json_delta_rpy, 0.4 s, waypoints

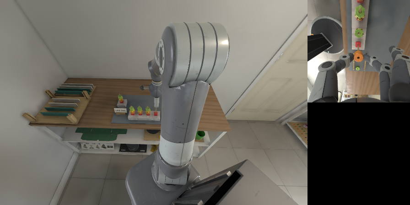R 434 -189 186, 0 0 -100, 82 -57 0, 24, tips 0 -25 175, 30 95 177, 0 22 178, -30 94 176. Base. Head -33 49. Camera 5 114 789, 55 -36 -75, -55 -84 0

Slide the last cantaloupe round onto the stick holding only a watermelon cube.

{"arm": {"position": {"x": 1.0, "y": 3.2, "z": -41.8}, "rotation": {"roll": 0.0, "pitch": -0.1, "yaw": 0.0}, "grip": 0.06, "thumb": {"thumb_x": 0.0, "thumb_y": 7.1, "thumb_z": -2.5}, "index": {"index_x": 0.0, "index_y": -0.1, "index_z": 0.1}, "middle": {"middle_x": 0.0, "middle_y": -10.4, "middle_z": -3.1}, "ring": {"ring_x": 0.0, "ring_y": 0.1, "ring_z": -0.1}}, "head": {"pan": 0.1, "tilt": 0.0}}
